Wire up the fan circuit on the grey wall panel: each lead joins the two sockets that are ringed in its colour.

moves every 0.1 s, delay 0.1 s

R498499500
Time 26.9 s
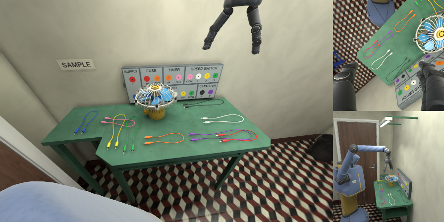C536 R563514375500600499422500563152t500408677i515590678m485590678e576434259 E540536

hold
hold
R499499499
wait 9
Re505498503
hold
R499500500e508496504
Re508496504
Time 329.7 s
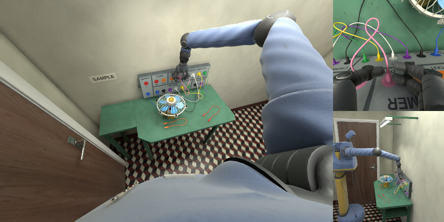C553 R531663463496599516401498486020t500478659i515520660m485520660e607538377 E488553

R499498499t500501500
Ri500499500
hold
R499491497m500501501
R499483493
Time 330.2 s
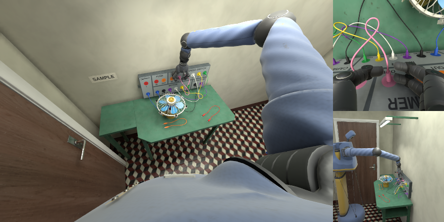C553 R531662463496599516401498486022t500477659i515521660m485523660e607538377 E488553

R498482486500501499500m500500501
R494488479499502500500m500498500
R490492470499502500500
R487494462500503500500e509498496
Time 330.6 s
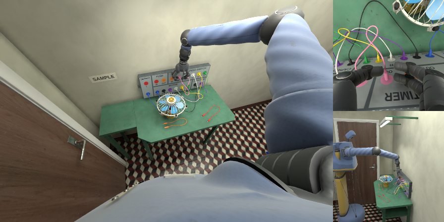C553 R530657457496599515401498488022t500477659i515521660m485522661e610535376 E488553

R483494451500503500500e510495495
R480494441500504500500
R478493436500504500500
R478494434500504501500e509501496
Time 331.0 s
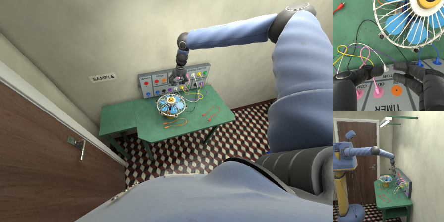C553 R522654432497598517400498494021t500477659i515521660m485522661e617533373 E488553

R477494434500504501500e504498498
R477496434500504500500e498499501
R477498436501504500500e491501504
R478501438502504500500e487501506
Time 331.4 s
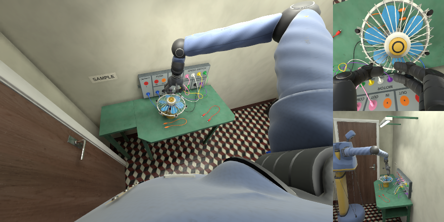C553 R515653408497598519400497499021t500477659i515521660m485522661e617531372 E488553

R479505439502504500500e483502508
R478510439502504500500e473507512
R478516439503504500500e458496515
R477521440504503500500e448495517
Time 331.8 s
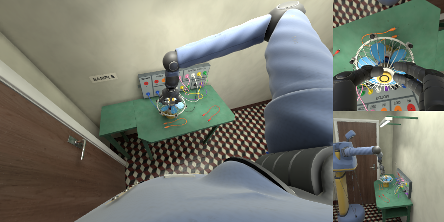C553 R506656383498597524400497505021t500477659i515521660m485522661e608532376 E488553

R479529447504503500500e448512517
R484539456504503500500e453531515
R490549473505504501500e464543511
R496556487506505502500e475551508
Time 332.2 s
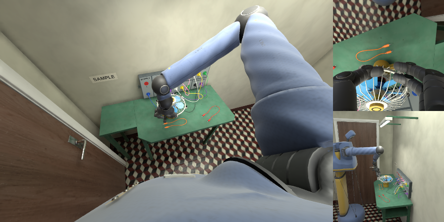C553 R500671363499595531401496509021t500477659i515521660m485522661e585536384 E488553

R501556500506507502500e487551503
R504554507506508502500e495548500
R504543510505508502500e500537498
R504531509504506501500e507534496
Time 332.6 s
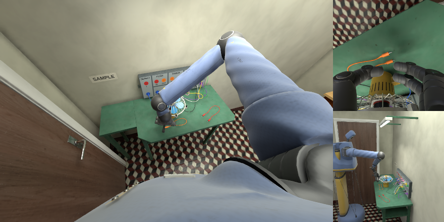C553 R500695363500592538402492520021t500477659i515521660m485522661e575556385 E488553

R503519507503505501500e513527496
R502511504502503501500
R500503502
hold
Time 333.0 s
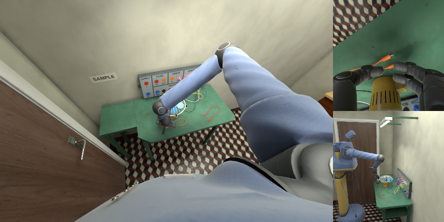C553 R501703367501591541404490525021t500477659i515521660m485522661e576567384 E488553

hold
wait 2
R501505502
R502511504
R501512503
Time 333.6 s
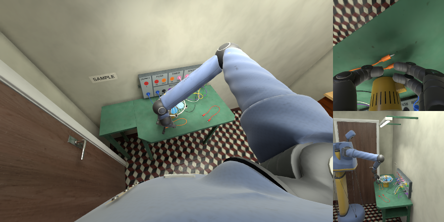C553 R501704367501591541404490525021t500477659i515521660m485522661e577568384 E488553

R500509501
R500507500
R498505498
R493502496
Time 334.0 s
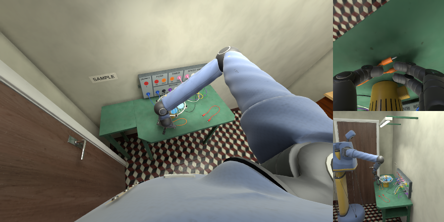C553 R502709369501591541404490525021t500477659i515521660m485522661e579572383 E488553

R488499495
R484499495e484501502
R483499495
R484499495
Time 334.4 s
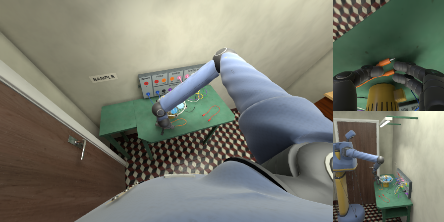C553 R497709367501591541404490525021t500477659i515521660m485522661e571573384 E488553

R485499494
R485498494
R485498495
R484499495
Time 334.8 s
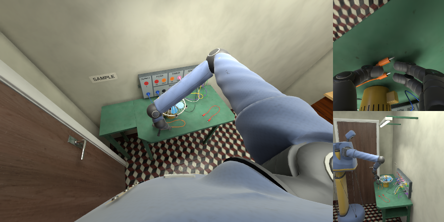C553 R491709365501591541404490525021t500477659i515521660m485522661e565574384 E488553

R484499494e483502500
R484499494e482500500
R485499495e485502499
R485499494
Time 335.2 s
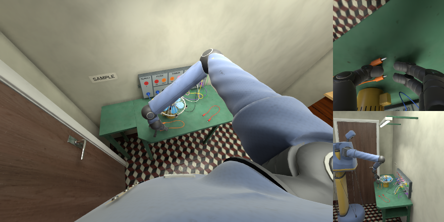C553 R484709363501591541404490525021t500477659i515521660m485522661e556575384 E488553

R485499494
R484499495
R484499495e485501499
R484499494e478492500
